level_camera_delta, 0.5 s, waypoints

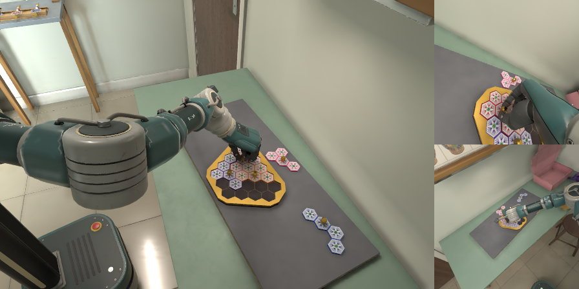R 75 598 531, 1 100 3, 100 -1 4, 4, tips 16 31 125, 16 56 126, 7 44 70, -10 40 63, -22 39 57. Camera 636, 0 72 69, 100 0 0

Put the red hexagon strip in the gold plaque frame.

R499505500500499499506t500495500i499506500m500500501r500500500l501500501
